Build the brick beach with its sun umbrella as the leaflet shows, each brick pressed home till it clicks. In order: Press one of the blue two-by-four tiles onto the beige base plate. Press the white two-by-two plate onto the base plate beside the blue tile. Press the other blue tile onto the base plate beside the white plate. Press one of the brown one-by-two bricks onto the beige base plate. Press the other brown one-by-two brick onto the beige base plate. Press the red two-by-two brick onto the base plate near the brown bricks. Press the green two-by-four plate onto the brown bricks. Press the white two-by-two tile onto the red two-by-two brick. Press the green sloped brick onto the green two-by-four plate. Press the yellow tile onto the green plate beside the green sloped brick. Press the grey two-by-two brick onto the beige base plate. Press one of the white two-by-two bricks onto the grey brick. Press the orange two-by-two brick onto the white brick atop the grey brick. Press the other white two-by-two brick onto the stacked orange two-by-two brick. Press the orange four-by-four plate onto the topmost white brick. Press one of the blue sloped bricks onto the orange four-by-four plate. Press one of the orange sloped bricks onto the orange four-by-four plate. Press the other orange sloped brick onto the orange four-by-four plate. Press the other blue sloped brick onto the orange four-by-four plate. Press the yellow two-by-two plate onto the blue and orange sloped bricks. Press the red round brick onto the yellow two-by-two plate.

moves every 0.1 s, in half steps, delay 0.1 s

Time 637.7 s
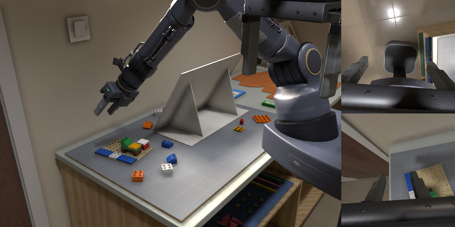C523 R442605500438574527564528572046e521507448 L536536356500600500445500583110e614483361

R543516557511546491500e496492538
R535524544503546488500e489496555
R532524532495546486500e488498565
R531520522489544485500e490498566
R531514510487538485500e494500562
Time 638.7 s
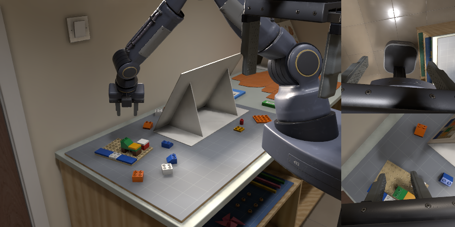C523 R459612512488587547599507511046e520504474 L536536356500600500445500583110e614483361

R517492487488512491500e503500524
R513492491492508494500e501500516
R508494494494506496500
R504496498
hold
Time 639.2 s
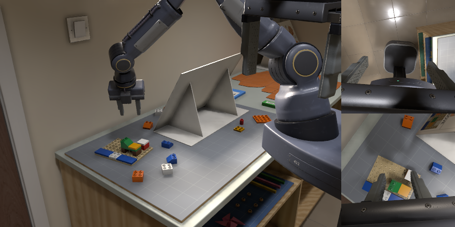C523 R463610510500592539600500500046e521504480 L536536356500600500445500583110e614483361

hold
R509498513
R518498529
R533498556
R545498581
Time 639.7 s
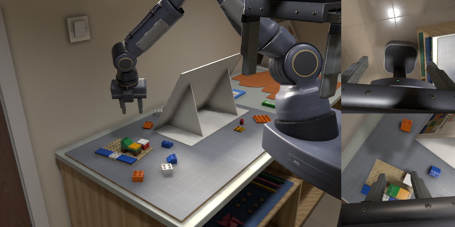C523 R464610513500592539600500500046e522503481 L536536356500600500445500583110e614483361

R554498597
R558496604
R558496606
R560498606
R560498608
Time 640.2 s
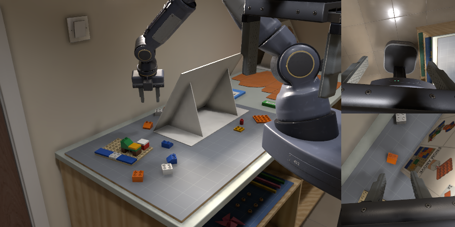C523 R480610542500592539600500500046e528500492 L536536356500600500445500583110e614483361

R558498606
R558496606
R560496606e527510554
R560498606e527516558
R558500606
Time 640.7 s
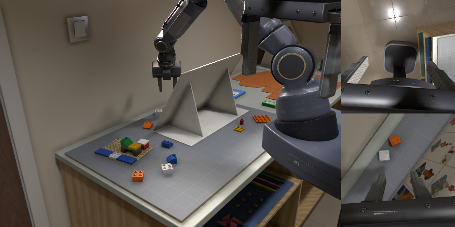C523 R496610572500592539600500500046e535502506 L536536356500600500445500583110e614483361

R558504606
R558512606
R560530608
R558546608
R556554601
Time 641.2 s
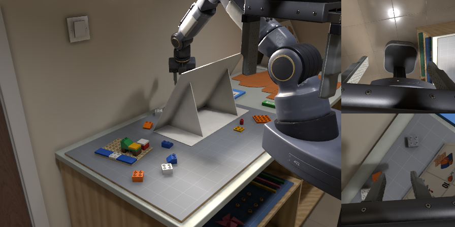C523 R510614598500592538600500500046e541511523 L536536356500600500445500583110e614483361

R553558593
R544558577
R529552552
R517538525
R506522506
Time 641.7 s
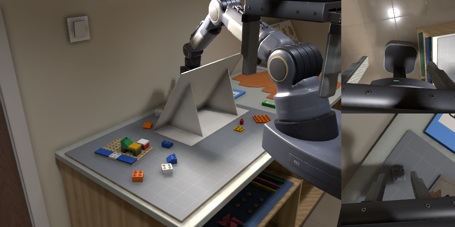C523 R523631622501592538600500500046e546531539 L536536356500600500445500583110e614483361

R500508500
hold
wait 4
R500498498
hold
R502498498
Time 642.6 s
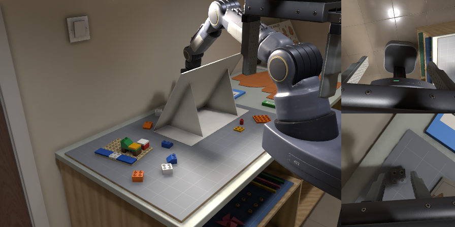C523 R523633622500592539600500500046e546533540 L536536356500600500445500583110e614483361

hold
hold
R502510498
R504522496500498500500
R504532498
R502532500
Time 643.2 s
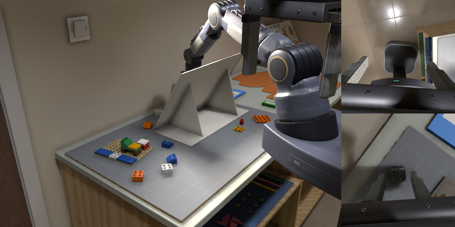C523 R523637622500592539600500501046e546535541 L536536356500600500445500583110e614483361

R502526498
R502510500
R502502500
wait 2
R502498498500500500460
R502498498500500500460
R502496500502500502460
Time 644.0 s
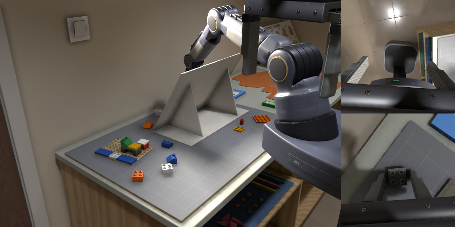C523 R523642622500592539600500501046e545539542 L536536356500600500445500583110e614483361

hold
R502498498500500500460
R502500498498500500469
hold
R502500498500500500500
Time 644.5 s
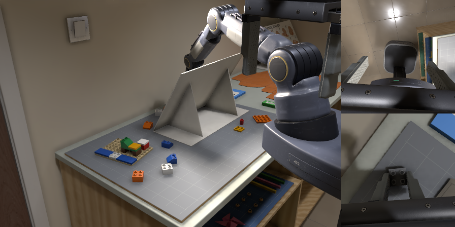C523 R523641622500592539600500501030e545538542 L536536356500600500445500583110e614483361

hold
hold
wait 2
R500488498
R494472492500498500500
R479446479500492500500e501454484
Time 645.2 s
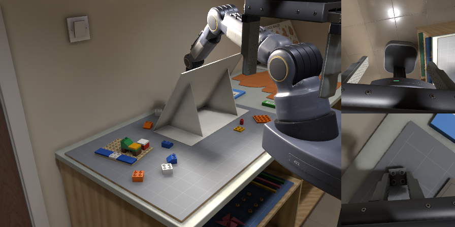C523 R523641622500592539600500501030e545538541 L536536356500600500445500583110e614483361

R460428462500488500500e498436474
R441422440500482500500
R428430424500476500500
R423446415500474500500
R423466411500474500500
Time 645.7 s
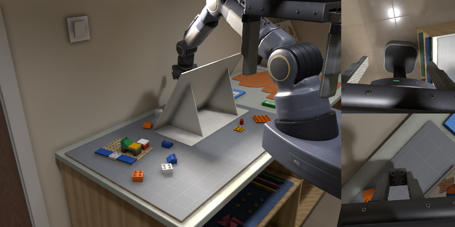C523 R510623609494592539599500515030e543520532 L536536356500600500445500583110e614483361

R423484409498474500500
R423494407498474500500
R425498406500474500500
R429498406500474500500
R434496402500474500500
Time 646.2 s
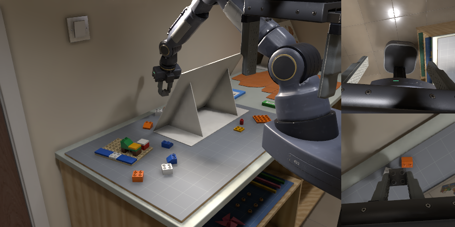C523 R488619584485592536592500539030e536512520 L535536356500600500445500583110e614483361

R436498400500472502500e482490467
R436498400500472502500e484492471
R438498400498474500500
R440498396498474500500
R444502397500474500500
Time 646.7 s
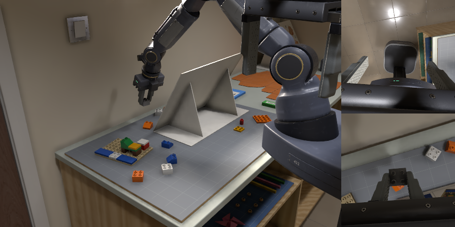C523 R469619556476592531579500562030e530508511 L536536356500600500445500583110e614483361

R446510395500474500500
R448522391500472500500
R450538391500474502500
R454550395500476502500
R465554414500478500500
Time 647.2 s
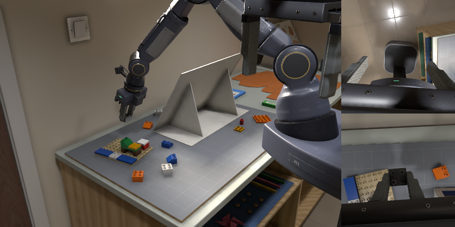C523 R455623530470592524563500578030e521511500 L536536356500600500445500583110e614483361

R476550436500484500500
R488534467
R497522486500498500500
hold
R504500500
